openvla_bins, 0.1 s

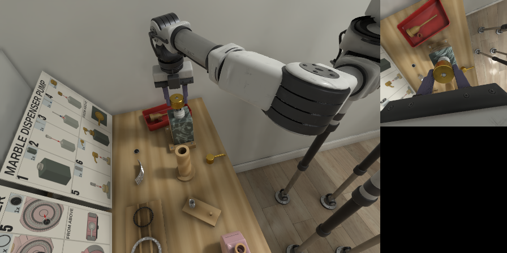R -42 -84 688, 7 68 73, 99 -14 3, 44. Base. Camera 644, -6 -67 -74

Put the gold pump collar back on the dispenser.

128 129 130 128 128 128 79 128 128 128
